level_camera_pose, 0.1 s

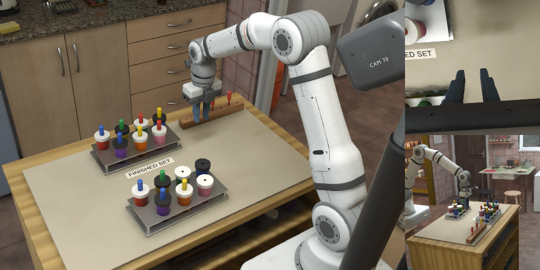R 31 769 1101, 1 100 0, 83 0 56, 23. Base. Camera 1815, 3 61 79, 100 -5 0
R508692525501600500583500556023 B500500500

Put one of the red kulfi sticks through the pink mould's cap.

R513693538500600501584499555023
